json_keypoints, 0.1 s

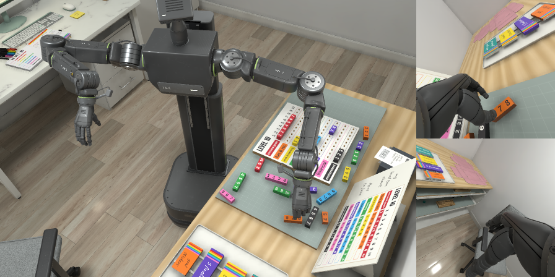R 420 -259 1083, 0 0 -100, 100 0 0, 81, tips 13 -10 103, 18 89 104, 3 90 105, -11 90 102, -24 88 86. L 519 502 894, 0 0 -100, -100 -6 0, 16, tips 13 -20 104, 13 -59 105, 5 -37 62, -9 -34 55, -18 -33 50. Base. Camera 1250 436 2099, -64 -19 -75, -21 97 -8
{"right": {"points": [420.4, -258.5, 1203.4, 369.9, -258.7, 1083.5, 470.5, -258.7, 1083.3], "thumb": [12.6, -10.4, 103.3], "index": [17.7, 89.0, 104.3], "middle": [3.3, 89.6, 105.3], "ring": [-10.5, 89.9, 102.2], "little": [-23.7, 87.8, 85.8]}, "left": {"points": [518.2, 501.8, 1014.0, 500.6, 500.8, 894.0, 536.5, 502.9, 894.1], "thumb": [12.7, -19.6, 104.2], "index": [13.1, -59.4, 105.4], "middle": [5.1, -36.9, 62.4], "ring": [-8.6, -33.9, 55.3], "little": [-17.8, -33.1, 50.0]}, "base": [0.0, 0.0, 0.000]}

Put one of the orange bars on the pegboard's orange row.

{"right": {"points": [420.3, -258.6, 1203.3, 369.8, -258.7, 1083.4, 470.4, -258.8, 1083.3], "thumb": [12.5, -10.3, 103.3]}, "left": {"points": [517.2, 499.8, 994.1, 498.5, 498.8, 874.1, 536.8, 501.1, 874.2], "thumb": [12.7, -17.6, 104.2], "index": [13.1, -60.4, 105.4], "middle": [5.0, -37.1, 62.5], "ring": [-8.6, -34.1, 55.2], "little": [-17.3, -33.0, 49.5]}, "base": [0.1, 0.0, 0.000]}
